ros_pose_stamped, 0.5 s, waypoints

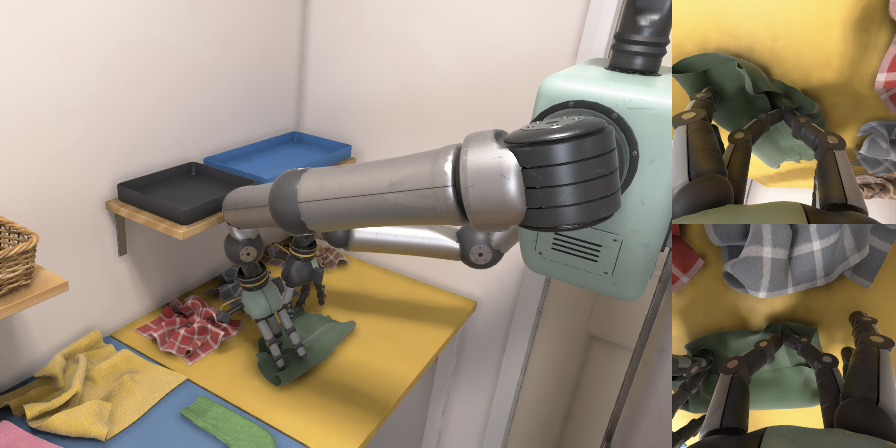R 613 -63 830, 8 0 -100, -1 -100 0, 0, tips 0 -10 146, 23 78 145, 0 6 148, -23 78 145. L 580 58 829, -18 -21 -96, 91 -42 -8, 0, tips 0 9 146, 23 -77 145, 0 -7 148, -23 -87 141. Base. Camera -24 854 1549, 47 -79 -41, -84 -54 8
right_pose: {position: {x: 0.6129, y: -0.0626, z: 0.8301}, orientation: {x: 0.999, y: -0.004, z: 0.041, w: 0.001}}
right_gripper: {position: 0.0000}
right_thumb: {thumb_x: 0.0000, thumb_y: -0.0100, thumb_z: 0.1457}
right_index: {index_x: 0.0230, index_y: 0.0783, index_z: 0.1451}
right_middle: {middle_x: 0.0000, middle_y: 0.0056, middle_z: 0.1480}
right_ring: {ring_x: -0.0230, ring_y: 0.0783, ring_z: 0.1451}
left_pose: {position: {x: 0.5800, y: 0.0576, z: 0.8294}, orientation: {x: 0.831, y: 0.538, z: -0.133, w: 0.040}}
left_gripper: {position: 0.0000}
left_thumb: {thumb_x: 0.0000, thumb_y: 0.0085, thumb_z: 0.1464}
left_index: {index_x: 0.0230, index_y: -0.0774, index_z: 0.1450}
left_middle: {middle_x: 0.0000, middle_y: -0.0066, middle_z: 0.1479}
left_ring: {ring_x: -0.0230, ring_y: -0.0874, ring_z: 0.1411}
base: {forward: 0.0000, left: 0.0000, turn_left: 0.000}

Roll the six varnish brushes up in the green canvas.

right_pose: {position: {x: 0.6137, y: -0.0639, z: 0.8411}, orientation: {x: 0.999, y: -0.004, z: 0.042, w: 0.001}}
right_gripper: {position: 0.0002}
right_thumb: {thumb_x: 0.0000, thumb_y: 0.0135, thumb_z: 0.1330}
right_index: {index_x: 0.0230, index_y: 0.0776, index_z: 0.1454}
right_middle: {middle_x: 0.0000, middle_y: -0.0292, middle_z: 0.1253}
right_ring: {ring_x: -0.0230, ring_y: 0.0775, ring_z: 0.1454}
left_pose: {position: {x: 0.5820, y: 0.0592, z: 0.8407}, orientation: {x: 0.849, y: 0.516, z: -0.104, w: 0.040}}
left_thumb: {thumb_x: 0.0000, thumb_y: -0.0162, thumb_z: 0.1326}
left_middle: {middle_x: 0.0000, middle_y: 0.0286, middle_z: 0.1253}
left_ring: {ring_x: -0.0230, ring_y: -0.0887, ring_z: 0.1405}
base: {forward: 0.0001, left: 0.0001, turn_left: 0.000}
